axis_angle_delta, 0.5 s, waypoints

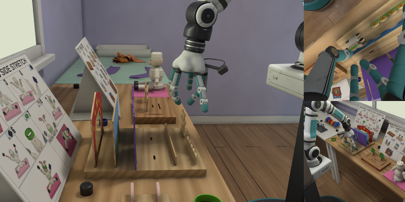R 524 25 136, 14 -3 -99, 98 -15 14, 24, tips 0 -20 147, 112 -36 129, 12 16 147, -12 17 146, -112 -36 129. Base. Camera 811 851 399, -21 -93 -30, -98 22 2

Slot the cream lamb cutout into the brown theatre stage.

position: -0.2 0.6 -1.0; rotation: 0.98 0.05 0.20 0.4; gripper: 2.5; thumb: 0.0 -0.1 -0.1; index: 0.0 0.0 0.0; middle: 0.0 0.0 0.0; ring: 0.0 0.0 0.1; little: 0.0 0.0 0.0
base: 0.0 0.0 0.0
